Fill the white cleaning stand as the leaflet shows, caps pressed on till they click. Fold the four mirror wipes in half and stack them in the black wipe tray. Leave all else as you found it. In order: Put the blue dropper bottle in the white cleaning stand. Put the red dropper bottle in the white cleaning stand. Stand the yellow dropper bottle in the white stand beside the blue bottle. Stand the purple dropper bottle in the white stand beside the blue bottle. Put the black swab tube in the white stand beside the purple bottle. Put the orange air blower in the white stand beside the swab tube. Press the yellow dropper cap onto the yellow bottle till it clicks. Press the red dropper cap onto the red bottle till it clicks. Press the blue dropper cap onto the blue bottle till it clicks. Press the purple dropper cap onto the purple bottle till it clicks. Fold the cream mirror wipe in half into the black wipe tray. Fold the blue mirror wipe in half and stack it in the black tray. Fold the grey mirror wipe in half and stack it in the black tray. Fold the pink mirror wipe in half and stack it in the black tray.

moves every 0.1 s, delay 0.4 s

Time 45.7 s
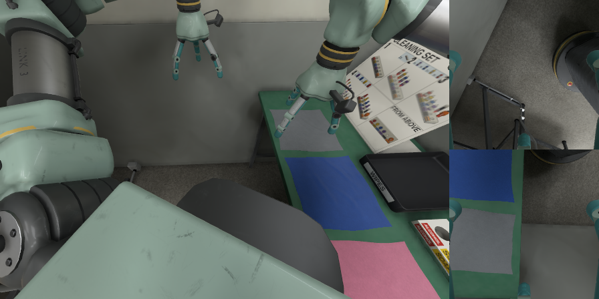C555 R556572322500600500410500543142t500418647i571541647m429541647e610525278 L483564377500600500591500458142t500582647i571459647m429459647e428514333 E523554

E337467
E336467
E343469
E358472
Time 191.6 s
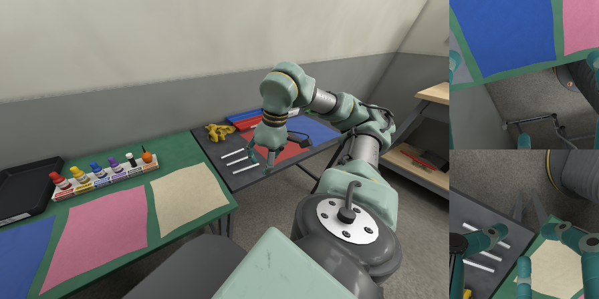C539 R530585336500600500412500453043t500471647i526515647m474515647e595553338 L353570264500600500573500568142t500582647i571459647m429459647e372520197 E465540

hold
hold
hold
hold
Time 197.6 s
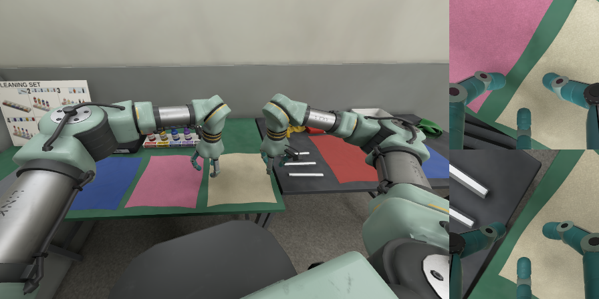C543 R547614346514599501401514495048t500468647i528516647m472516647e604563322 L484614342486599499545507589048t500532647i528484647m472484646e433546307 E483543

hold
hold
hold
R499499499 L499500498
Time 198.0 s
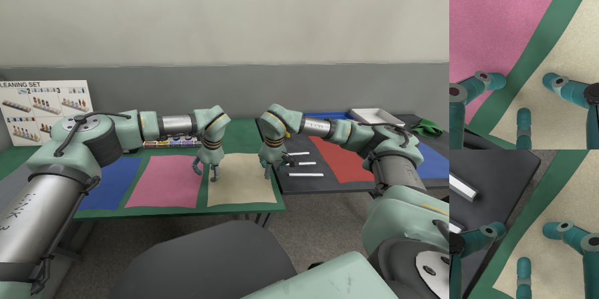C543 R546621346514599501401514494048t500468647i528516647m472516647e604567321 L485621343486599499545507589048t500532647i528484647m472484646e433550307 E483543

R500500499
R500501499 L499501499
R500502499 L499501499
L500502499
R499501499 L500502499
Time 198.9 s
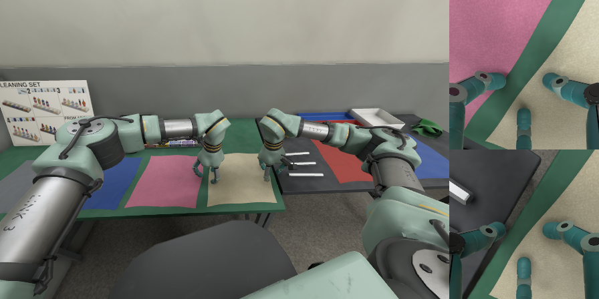C543 R546623346514599501401514495048t500468647i528516647m472516647e604567321 L485623342486599499545507589048t500532647i528484647m472484646e433551307 E483543

Rm500501500 L499500498
hold
L499501499
Rm499502500
Ri500501500
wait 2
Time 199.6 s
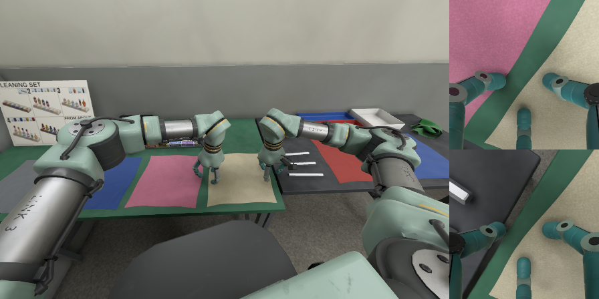C543 R546623346513599501401513495048t500468647i528516647m472515646e604568321 L485623343486599499545507589048t500532646i528484647m472484646e433552307 E483543

R499500499t500506499i496498500m504498500 L500501498t500496500i496502500m503503500
R498500499
Rt500506499 L501501498t500495500i496503500m504503500
R498500500t500504500i496498500m504498500 L501501498t500495500i496503500m504502500
R498500500t500504500i495499500m504498500 L501501498t500495500i496503500m504502500
R498501500t500504500i495499500 L501501498t500495500i495502500m504502500
Rt500504500i494499500m504498500 L501501497t500494500i495502500m504502500
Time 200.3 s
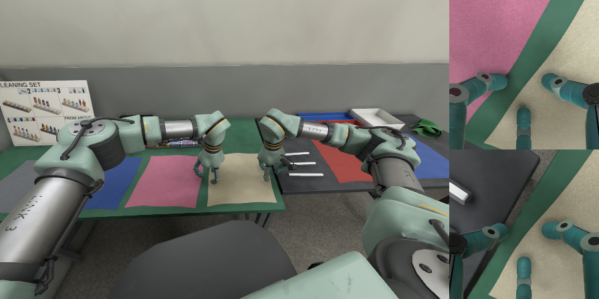C543 R546623346513599500401513494042t500473646i527514646m475514646e604568322 L485623343486599500545507589043t500530647i525486647m475485646e433552308 E483543

R498501500t500504500m504498500 L502502497t500494500i495502500m504502500
R498501500t500504500i494500500 Lt500494499i496503500m504502500
R498501500t500504501i494500500m504498501 Lt500493499i496503500m504502500
R498501500t500504501i493500500m504498501 L501502497t500494499i495503500m504503500
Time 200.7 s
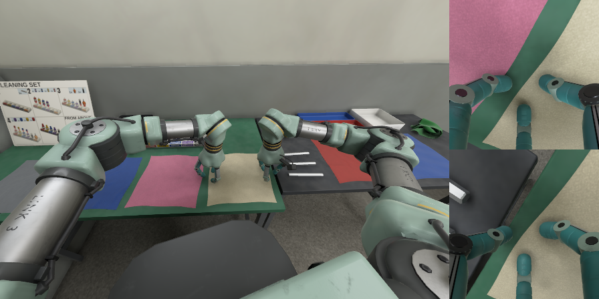C543 R546623346513599500401513494034t500478646i526512647m479512646e603568322 L485623343486599500545506589033t500526647i520488647m479488646e434552308 E483543

Rt500504500m504497500 Lt500494500i495503500m504503500
R498501500t500506500i493500500m505497500 L502501497t500495500i495503500m504503500
R498501499t500506500i494499500m505497500 Lt500495500i495503500m504503500
Rt500505500i494499500m506497500 L502502497t500494499i495503499m504502500
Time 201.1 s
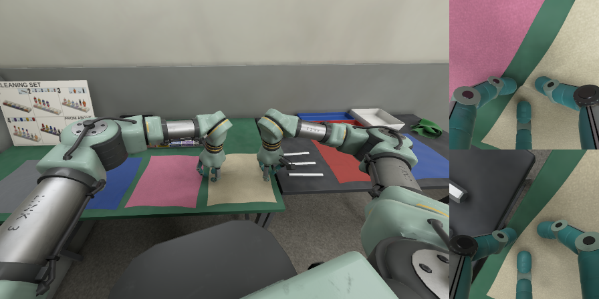C543 R545623346513599500401513494027t500483647i525510647m483510647e603568322 L486623343486599500545506589022t500521647i515491647m483490646e435552308 E483543

R499501498t500506499i493499499m506497499 Lt500494500i495503500m504502500
R499502498t500506500i494499500m507497499 L502502497t500494500i495503500m505502500
R498502497t500505500i494498500m507497499 Lt500494500i495502500m505503500
Rt500505500i495498500m506498499 Lt500493499i494503499m505503500
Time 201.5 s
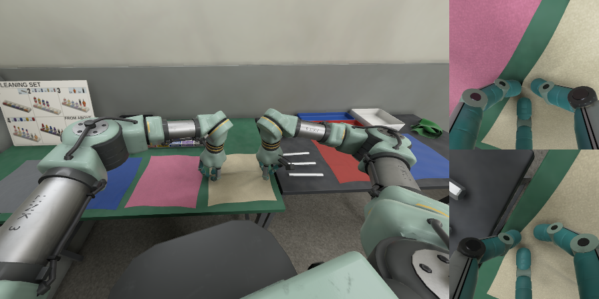C543 R544623346513599501401513495016t500489647i519508647m486507647e602568323 L487623343486599500545506589012t500516647i509495647m488493647e435552308 E483543

Rt500505499i494498499m507498499 Lt500493499m505503499
Rt500505499i494498499m507498499 Lt500493499m506503499
Ri494498499m503500499 Lt500498499m507504499
Ri495497500 Lt500497499i496502498m505503499
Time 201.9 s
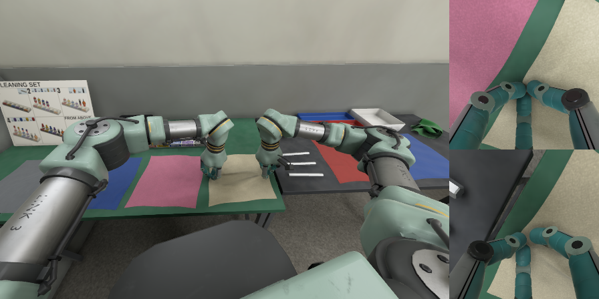C543 R544623346513599501401513495005t500495647i514507647m490504648e602568323 L487623343486599500545506589002t500511648i505497648m492495647e436552308 E483543

Ri494497499 Lt500486493i483510489m515509490
Ri494497499 Lt500476486i472515477m526514478
Ri493496499 Lt500470480i464519467m533518468
Rt500508496i491495495m510496495
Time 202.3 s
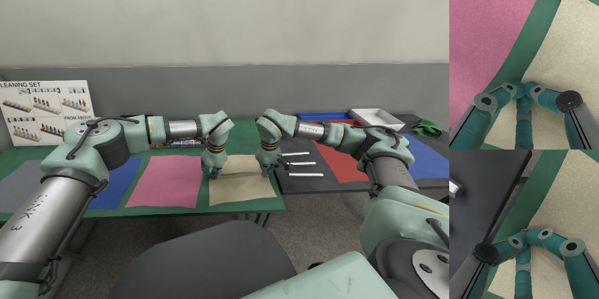C543 R544623346513599501401513495000t500497648i510505648m491504648e602568323 L487623343486599500545507589000t500509648i505498649m494497648e436552308 E483543

Rt500518489i479488485m522488485
Rt500527481i469482473m531483474
Rt500529479i467481470m532481471
hold
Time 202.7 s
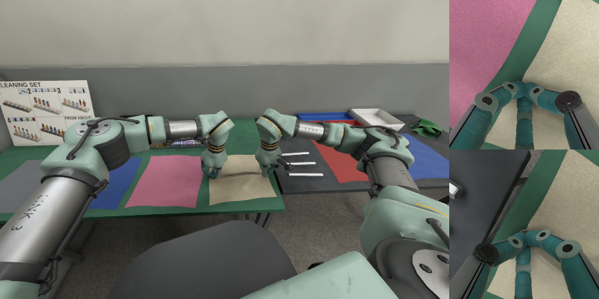C543 R543623346513599501401513495000t500496648i508505648m491505648e602568323 L487623343486599500545507589000t500507647i505499648m495498647e436552308 E483543

hold
R500500500 L500500498t500474481i465518468m531518471
R500499500 L500499498t500487490i479510482m517510484
R500498500 L500497498t500511498i506495496m491495497
R500497500 L500496499t500525501i524485499m476486500
L500495499t500523501i525484500m476485501
R500496499 L499495499t500520501m480488502
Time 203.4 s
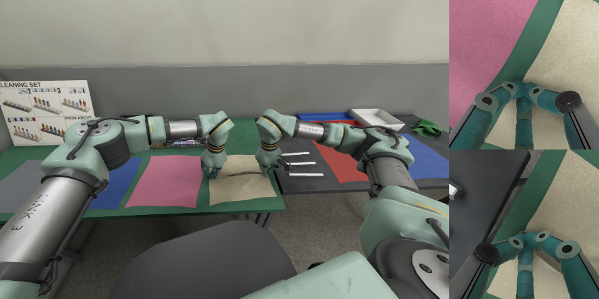C543 R544623346513599500401513494000t500498647i506505647m494505646e602568323 L487623343486599499545507589000t500507647i505498648m496497647e436552308 E483543

R500496499 L499495498i510494500
R500495499 L499496498t500505500
R499495498
R499495498 L499497499
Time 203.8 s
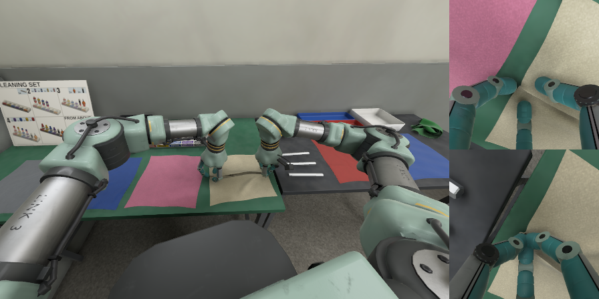C543 R544623346514599501401514494000t500498647i506505647m495506646e602568323 L487623343486599499545507589042t500529647i525486646m475486646e436551308 E483543

R499496499
R499496499 L499497498
R500496499
R500495499 L499498498
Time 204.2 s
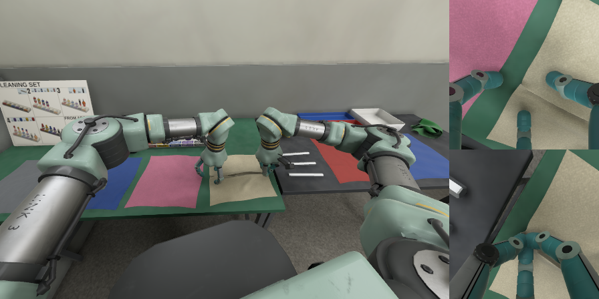C543 R544622346514599501401514495000t500498647i506505647m494505646e602567323 L487622343486599499545507589056t500536647i531482646m469482647e436550308 E483543

R500495499 L498498498
R499495499 L498498498
R499495499 L498498498500499500500
R499495498 L498498498
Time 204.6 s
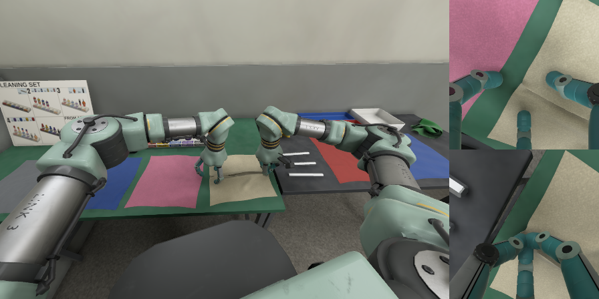C543 R544621346514599501401514494000t500498647i506505647m494505646e602566323 L487621342486599499545507589056t500536647i531482646m469482647e436550307 E483543

R499495498 L498498497
R500495498 L498498497
R500496499
Rt500511492i484489489m515489490
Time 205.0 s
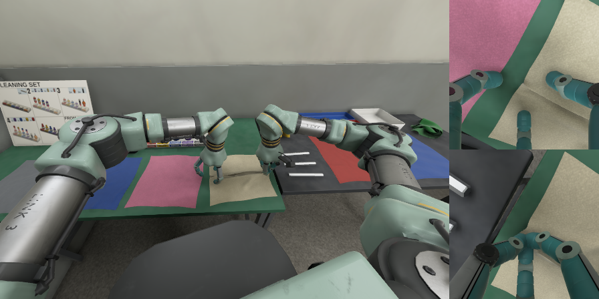C543 R544619346514599501401514494000t500498647i506505647m494505646e602566323 L487621342486599499544507589056t500536647i531482646m469482647e435550307 E483543

L499499499
Rt500513490i481488486m518488487
Rt500522485i473484478m527484478
Rt500520486i475486479m525486480 Lt500504500i504498500m497498500
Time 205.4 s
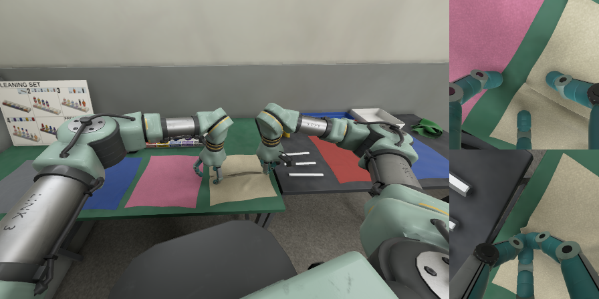C543 R544618346514599501401514494000t500498647i506505647m494505646e602565323 L486621342486599499544507590056t500536647i531482646m469482647e435550307 E483543

Rt500506493i487493489m512493489 L499498498t500506500i505497500m495497500
R500499500t500485499i512507499m487507499 L499497498
R500499501500499500500t500460501i528517501m471517501 L499496499500499500500
R501499501t500465501i527518502 L500496499
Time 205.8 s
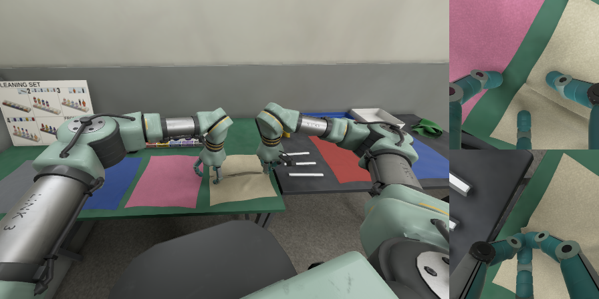C543 R544618346514599501401514495000t500496647i506504647m494504646e602565323 L486621342486599499544507590058t500537647i532482646m468481647e435550307 E483543

R501499501t500476500i522514501m478513501
R501499501501499500500t500493499i511506500 L500497498
R500500501 L499497498501499500500
R500500500500499500500i502500500 L499497499
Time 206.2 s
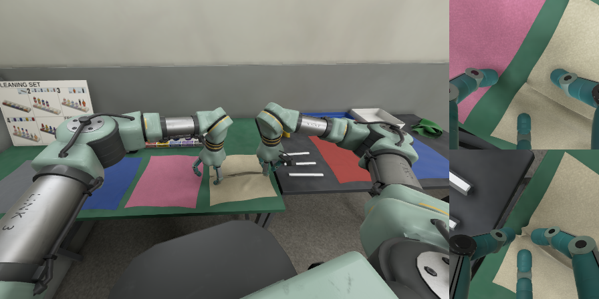C543 R544619346514599501401514494050t500464647i526516647m473516647e602565323 L486620342486599499543507590067t500542647i536479646m464479647e434549307 E483543

R500500500500499500500 L499497499
Rt500501500m500499500 L499498499500499499500
R500499500500499499500i499499499m501499500
R500500500500499499500
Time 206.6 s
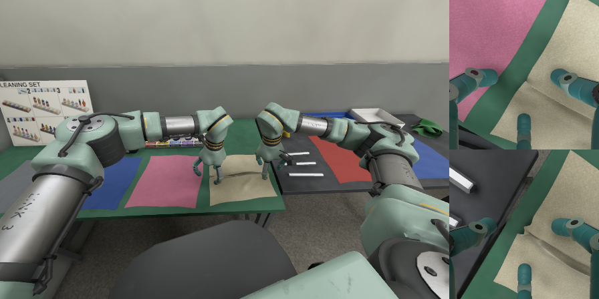C543 R544619347513599501401514493070t500457646i537522647m463522646e602565323 L486620342485599499543507590067t500542647i536479646m464479647e434549307 E483543

R500500500500499500500 L500498499
L500498499500499500500
R500499499500499500500
R500500498
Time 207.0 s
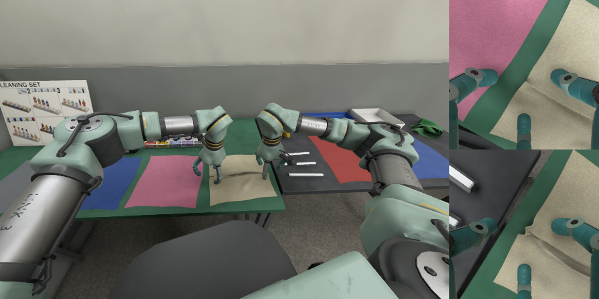C543 R545619348514599501401514492069t500458646i536521646m463522646e602565323 L486619342486599499542507591067t500542647i536479646m464479647e434549307 E483543

R499500498 L499499498
R499500498
R499500499 L499500499
R499500499 L499500499
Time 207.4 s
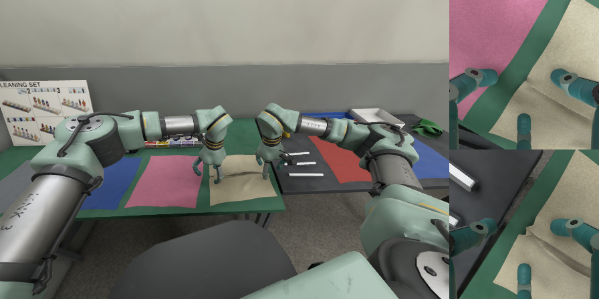C543 R545620348514599501401514491068t500458646i536521646m463521646e602565323 L486619342486599499541507591067t500542647i536479646m464479647e434549307 E483543

R499500499 L499501499
R500500499 L500501498
R500501499 L500501498
L500501498
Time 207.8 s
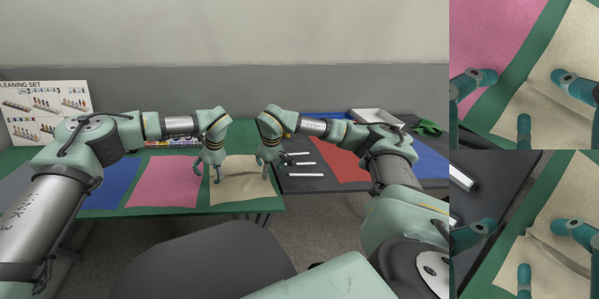C543 R545620348514599501401514490068t500458646i536521646m463521646e602566323 L486619342486599499541507591067t500542647i536479646m464479647e434549307 E483543

R499501499 L499501499
L499502499e502508501
R499501499 L499502499
L499502499
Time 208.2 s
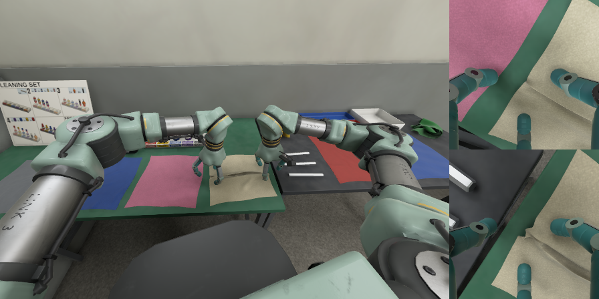C543 R545621348514599501401514490068t500458646i536521646m463521646e602566323 L486620342486599499541507591067t500542647i536479646m464479647e434550307 E483543

hold
hold
R500499498
hold
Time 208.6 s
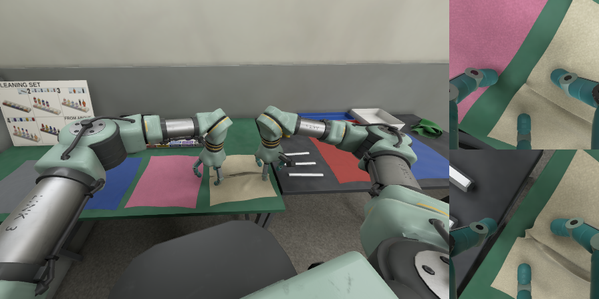C543 R545622348514599501401514491068t500458646i536521646m463521646e602567323 L486622342486599499541507591067t500542647i536479646m464479647e434552307 E483543

hold
R499499499 L500500498
R499500499 L500501498
R499501499 L499502498
L499502499
R500501499 L499502499
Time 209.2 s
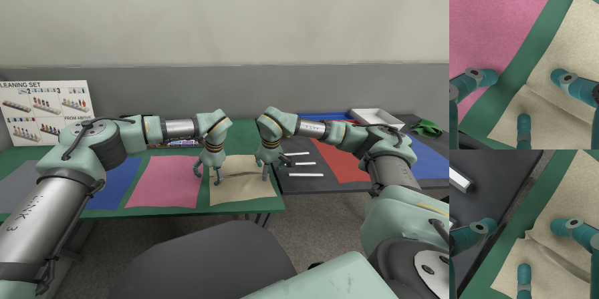C543 R545622348514599501401514491068t500458646i536521646m463521646e602567323 L486622342486599499541507591067t500542647i536479646m464479647e434552307 E483543

hold
L500500499
hold
hold
